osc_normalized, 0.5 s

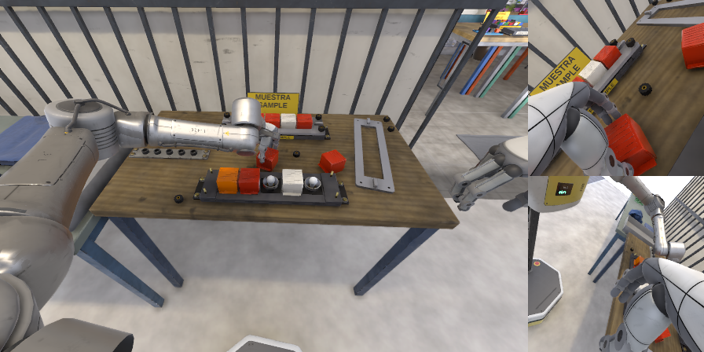R 418 -321 1112, 0 0 -100, 0 100 0, 59, tips 12 13 134, 26 88 135, 7 88 135, -11 44 71. L 720 108 907, 0 0 -100, -97 26 0, 67, tips 12 -9 134, 26 -92 135, 7 -93 135, -11 -44 71. Base. Head 11 46. Camera 134 13 1407, 68 13 -72, 18 -98 0

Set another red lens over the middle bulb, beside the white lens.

[0.000, 0.000, 0.000, 0.000, 0.000, 0.000, -0.14, 0.000, 0.000, 0.000, 0.000, 0.000, 0.000, 0.000, 0.000, 0.000, 0.000, 0.000, 0.000, -0.002, -0.002, -0.047, 0.000, 0.000, 0.000, 0.14, 0.000, -0.035, 0.000, 0.000, 0.029, 0.000, 0.003, 0.028, 0.000, 0.000, 0.000, 0.000, 0.000, 0.000, 0.000, 0.000, 0.000]
